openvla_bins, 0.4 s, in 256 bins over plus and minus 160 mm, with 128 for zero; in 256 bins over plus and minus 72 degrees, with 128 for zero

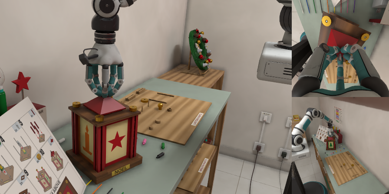R -125 -16 846, -6 94 35, -18 -35 92, 16, tips 0 -16 145, 14 -5 145, 9 12 145, -10 13 145, -16 -6 145. Base. Camera 526, 6 -94 -34

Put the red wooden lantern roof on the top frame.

128 134 130 128 128 128 2 128 128 128 128 128 128 128 128 128 128 128 128 128 128 128 128 128 128
